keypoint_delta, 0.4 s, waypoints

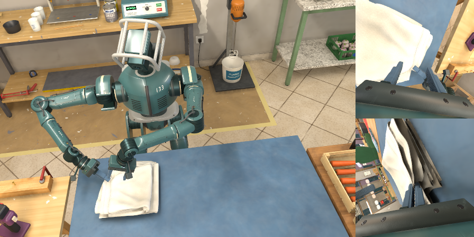R -422 1229 804, 75 57 -33, -53 82 22, 4. L -342 1121 747, -42 91 -4, -90 -42 -10, 60. Base. Camera 1289, -4 72 70, 100 6 0

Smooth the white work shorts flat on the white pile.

R487501499498502501503495499 L501501500498497500498499500 B500500500
